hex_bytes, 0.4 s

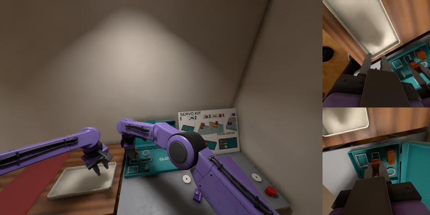R -171 545 431, 0 100 0, -14 0 99, 19. L -290 514 321, 0 100 0, 60 0 80, 29. Base. Camera 1426, 0 47 88, 100 0 0

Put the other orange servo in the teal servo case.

8048038D37E17FF7E1FF7800800800800800800B09800800800
